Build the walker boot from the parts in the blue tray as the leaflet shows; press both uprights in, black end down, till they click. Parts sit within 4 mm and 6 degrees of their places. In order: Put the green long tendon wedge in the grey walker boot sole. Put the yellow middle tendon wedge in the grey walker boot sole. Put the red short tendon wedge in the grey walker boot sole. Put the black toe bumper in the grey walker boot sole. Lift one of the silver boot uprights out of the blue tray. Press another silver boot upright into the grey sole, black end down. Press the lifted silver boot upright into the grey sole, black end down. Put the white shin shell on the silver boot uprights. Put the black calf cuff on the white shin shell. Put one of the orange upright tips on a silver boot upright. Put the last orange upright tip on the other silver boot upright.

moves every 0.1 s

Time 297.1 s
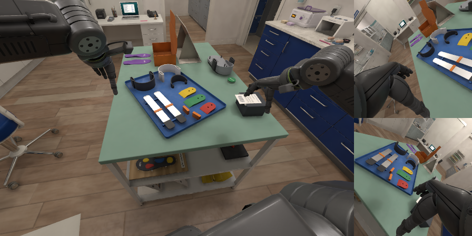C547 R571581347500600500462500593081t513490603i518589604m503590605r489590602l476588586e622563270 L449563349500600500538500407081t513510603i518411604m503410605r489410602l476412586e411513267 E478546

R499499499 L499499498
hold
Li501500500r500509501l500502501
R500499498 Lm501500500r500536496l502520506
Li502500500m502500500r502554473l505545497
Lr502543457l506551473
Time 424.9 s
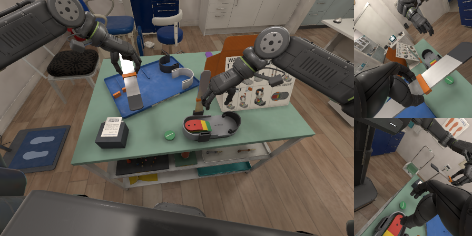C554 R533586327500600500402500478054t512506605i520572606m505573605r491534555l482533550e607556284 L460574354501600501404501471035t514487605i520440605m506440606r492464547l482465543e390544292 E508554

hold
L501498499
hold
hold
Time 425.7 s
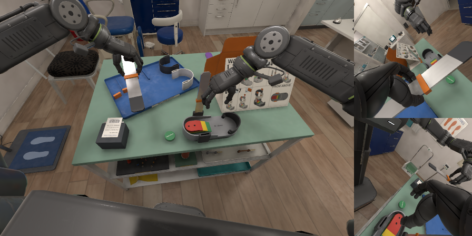C554 R534586329500600500402500482054t512506605i520572606m505573605r491534555l482533550e607554284 L462575353499600506404501471035t513487605i520440605m506440606r492464547l482465543e391545292 E508554

R517476547500519500500e492466507 L548515490530502509500
R520472557501523500500e487466510 L558519487536504510500
R522469562501526500500e481472515 L564521485540505511500t500477495
R522469561501525500500e478479516 L567522484542506511500
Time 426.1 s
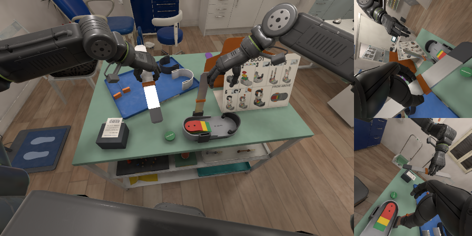C554 R539579346500600499400500504054t512506605i520572606m505573605r491534555l482533550e604544287 L477582352487591540404498473035t513487605i520440605m506440606r492464547l482465543e394545296 E508554

R521472556501524500500e477483516 L569523485543506510500
R517477545501519500500 L570523485544506508500
R512483534502515500500 L570523485544506507500
R507489520 L569522484545506507500
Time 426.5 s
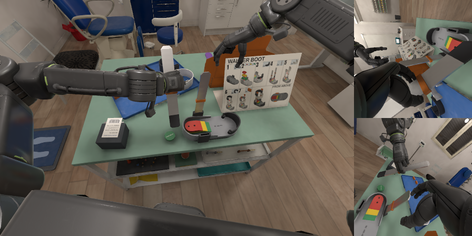C554 R544571362499600499404500526054t512506605i520572606m505573605r491534555l482533550e597540292 L498589350481561577402497478035t512487605i520440605m506440606r492464547l482465543e410552309 E508554

L567522483544505506500
L563519478538505505500e569561513
L557515473530504504500e556582494
L551511466522502503500e547597475
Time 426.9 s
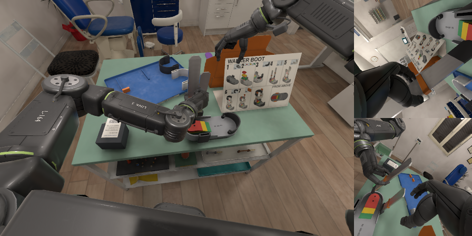C554 R545570365499600500405499530054t512506605i520572606m505573605r491534555l482533550e595539292 L518595345483523596401498483035t512487605i520440605m506440606r492464547l482465543e431571315 E508554

L546508457e546606455
L538505455e543593447
L529506460e536570451
L520509471e524548460
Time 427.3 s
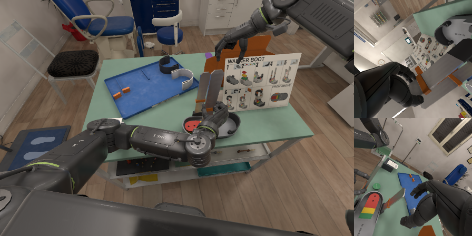C554 R545570365500600500405499530054t512506605i520572606m505573605r491534555l482533550e596539292 L532597333483512598401499483035t512487605i520440605m506440606r492464547l482465543e445600301 E508554

L511514483e512533468
L504515492e504523476
Le499513485
L499505498
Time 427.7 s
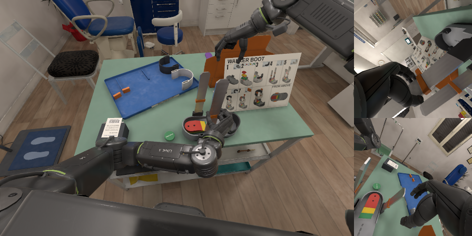C554 R545570365499600500405499530054t512506605i520572606m505573605r491534555l482533550e595539293 L535601329483512598401499483035t512487605i520440605m506440606r492464547l482465543e448609293 E508554

hold
hold
hold
hold
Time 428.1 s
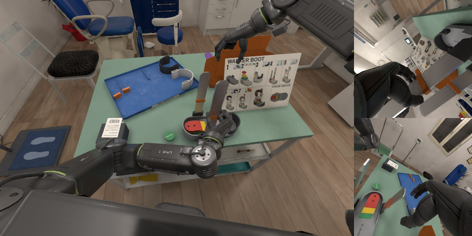C554 R545570365499600500405499530054t512506605i520572606m505573605r491534555l482533550e595539293 L535602329483511598401499483035t512487605i520440605m506440606r492464547l482465543e448610292 E508554

hold
Lt502477495
R498499499 L498499499
R497498499
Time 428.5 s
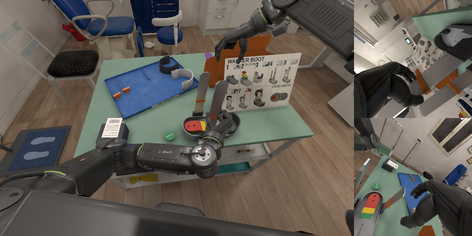C554 R545570365500600500405499530054t512506605i520572606m505573605r491534555l482533550e595539293 L535602329483511598401499483035t513487605i520440605m506440606r492464547l482465543e448610292 E508554

L498499499
hold
hold
hold
L497500502504501500500e494504496
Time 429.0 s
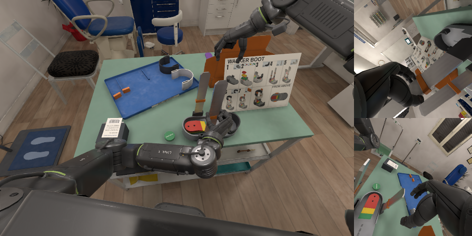C554 R545569365500600500405499530054t512506605i520572606m505573605r491534555l482533550e595539293 L535602329483511598401499483035t513487605i520440605m506440606r492464547l482465543e448610292 E508554

R499500498 L495502505508503501500e489507491
L494505506509503501500e487509489
L494507505508503501500e488507489
hold
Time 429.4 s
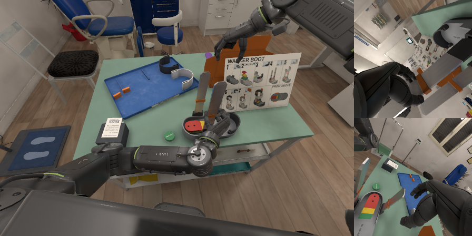C554 R545569365500600500405499530054t512506605i520572606m505573605r491534555l482533550e595539293 L534603331486504599401499486035t513487605i520440605m506440606r492464547l482465543e444612289 E508554

hold
hold
hold
hold
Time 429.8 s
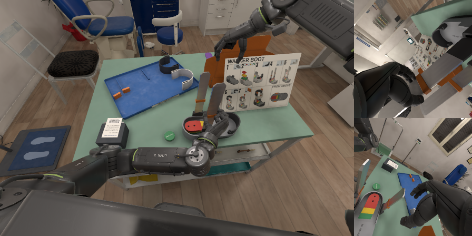C554 R545570365500600500405499530054t512506605i520572606m505573605r491534555l482533550e595539293 L534604331486502599401499487035t513487605i520440605m506440606r492464547l482465543e443613288 E508554

L500500499501500500500
L500500500502500500500
hold
hold
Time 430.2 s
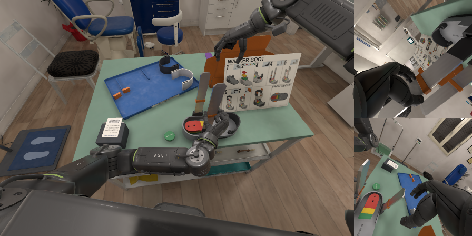C554 R545570365500600500405499530054t512506605i520572606m505573605r491534555l482533550e595539293 L534604331486500599401499486035t513487605i520440605m506440606r492464547l482465543e443613288 E508554

L499500499
hold
hold
hold
L499501499
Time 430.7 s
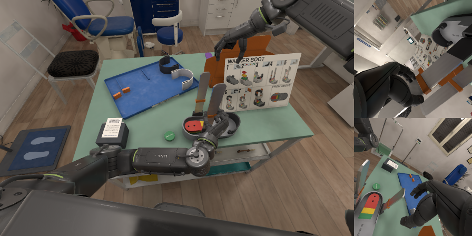C554 R545570365500600500405499530054t512506605i520572606m505573605r491534555l482533550e595539293 L534604331487500599401499487035t513487605i520440605m506440606r492464547l482465543e443613288 E508554

L499504498499500500500
L499507498
L499508498
L499506499
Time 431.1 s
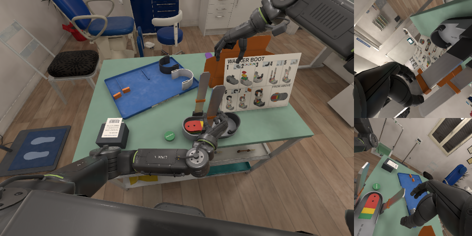C554 R545570365500600500405499530054t512506605i520572606m505573605r491534555l482533550e595539293 L534606331487501599401499487035t513487605i520440605m506440606r492464547l482465543e443613287 E508554

hold
hold
hold
hold
L499508499t501467490i498516496m499515495
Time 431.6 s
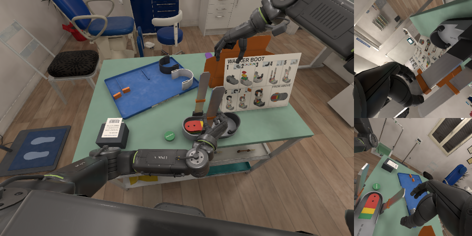C554 R545570365500600500405499530054t512506605i520572606m505573605r491534555l482533550e595539293 L534607331487501599401499487035t513487605i520440605m506440606r492464547l482465543e443613287 E508554

L499517499t502462486i498518494m499518493
L499525499t503461486i498520494m499519493
L499528498
L499525498
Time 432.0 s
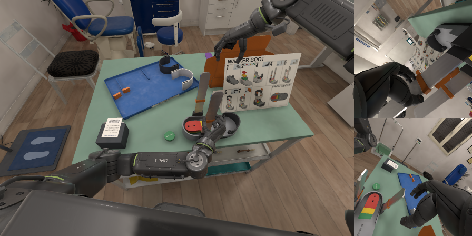C554 R545570365500600500405499530054t512506605i520572606m505573605r491534555l482533550e595539293 L534614331486501599401499486034t513486605i520440605m505440606r492464547l482465543e442615285 E508554

L499521498
L499516499
L499514499
L499515499
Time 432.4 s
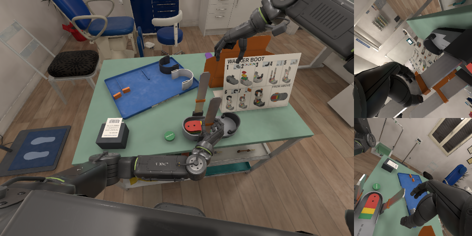C554 R545570365500600500405499530054t512506605i520572606m505573605r491534555l482533550e595539293 L534619331487500599401500487034t511486605i519440605m505440606r492464547l482465543e442616283 E508554

L499517499
L498516500m500521491
hold
hold
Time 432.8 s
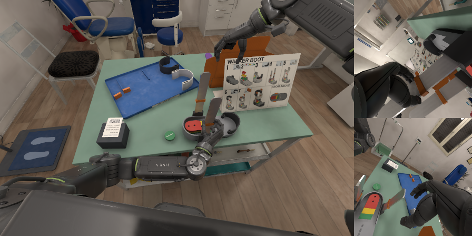C554 R545570366500600501405499530054t512506605i520572606m505573605r491534555l482533550e595539294 L534621332487499599401501487034t507486604i516440605m505440606r492464547l482465543e443616284 E508554

hold
hold
L498505500t509464488i502519495m500520492
L498499500e499498504
L498494500t509466489i502518495m499519492e499497506
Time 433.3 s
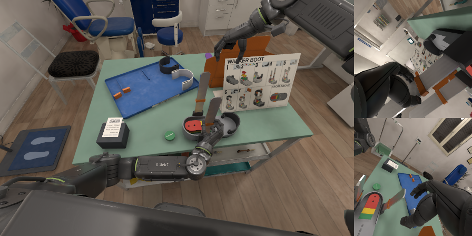C554 R545570366500600501405499530054t512506605i520572606m505573605r491534555l482533550e595539294 L534620332487500599401501487034t507486604i517440605m506440606r492464547l482465543e443616284 E508554

L499490500
L499490499t506467490i500517495m499518493
hold
Lt503467489m500517493
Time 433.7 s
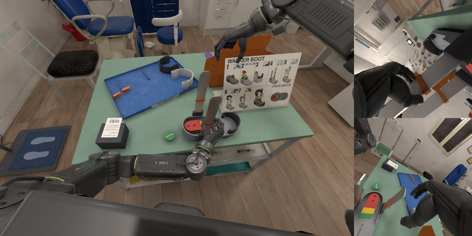C554 R545569365499600500405499530054t512506605i520572606m505573605r491534555l482533550e595539292 L534618331487501599401499487034t512487605i519440606m506440606r492464547l482465543e442615283 E508554

Lt501467489
L499497497
hold
R499499498 Lt500468490m498517494
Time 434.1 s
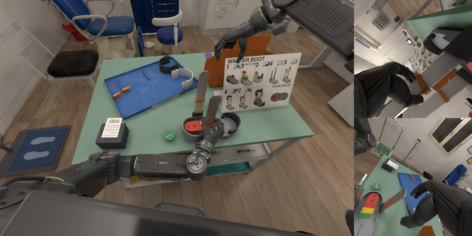C554 R545569365499600500405499530054t512506605i520572606m505573605r491534555l482533550e595539292 L534618331486501599401499486034t512487605i519440606m507440606r492464547l482465543e442615283 E508554

hold
hold
L499501498t500483497i499508498m499509497
L499502498t501500500i500501500m501500500
Lt500501500i500499500m500499500
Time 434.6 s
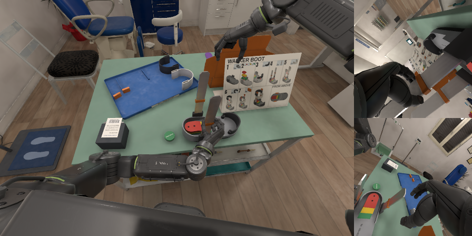C554 R545569365500600500405499530054t512506605i520572606m505573605r491534555l482533550e595539293 L534618331487501599401499487037t512488605i519439606m507439606r492464547l482465543e442615284 E508554

Lt500501500i500498500m500499500
L498501501t500501500i500498500m500498500
Lt500502500i500497500m500497500
Lt500505499i500493499m500492499r500502502l500500501
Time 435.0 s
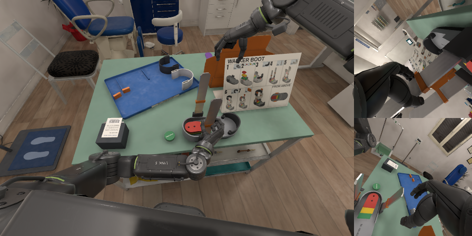C554 R545569365500600500405499530054t512506605i520572606m505573605r491534555l482533550e595539293 L534618331486501599401499487041t512490605i519436606m507436606r492464547l482465543e442615284 E508554

L500500496t501506500i500490500m499490499r500503503l500502504
L501499485r500501505l500501503
L503499473t501502500r500500504
L503499465r500500502l500500501
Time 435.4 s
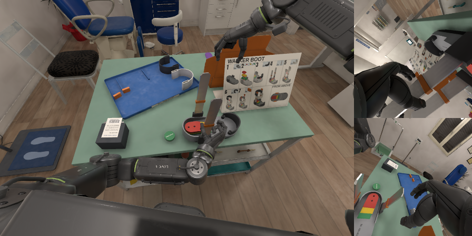C554 R545569365500600500405499530054t512506605i520572606m505573605r491534555l482533550e595539293 L534618327487501599401499487055t513495604i519427606m506427605r492466552l481466546e443616282 E508554

L504500465t500499500i501500500r500500502l500500501
L502499474
Lr500500503l501501503
hold
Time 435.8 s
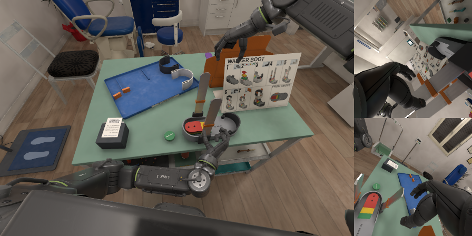C554 R545569365499600500405499530054t512506605i520572606m505573605r491534555l482533550e595539293 L535618319487501599401499487055t513494604i520427606m506427605r492466555l482467549e444619278 E508554

hold
hold
hold
L488499497e489501495
L475499495500499500500e477503487
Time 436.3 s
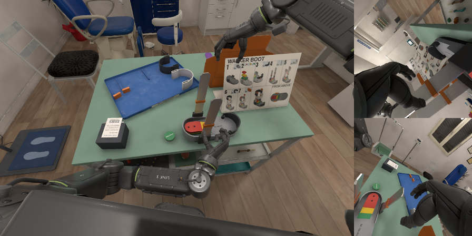C554 R545569365499600500405499530054t512506605i520572606m505573605r491534555l482533550e595539293 L535618319487501599401499487055t513494604i520427606m506427605r492466556l482468550e444619277 E508554

L458498493500498500500
L446498492500497500500
L439497499500496500500
L438496509498494499500
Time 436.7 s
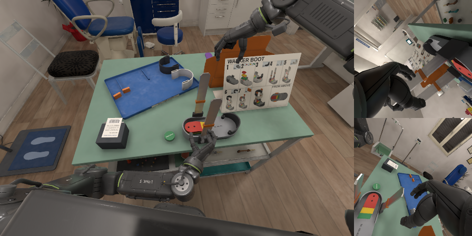C554 R545570365499600500405499530054t512506605i520572606m505573605r491534555l482533550e595539293 L520618317485502599401499485055t513494604i520427606m506427605r492466556l482468550e430619273 E508554

L442494528494491498500e456482506
L448493546489488497500e468479515
L455492561486486497500
L460491569485485496500
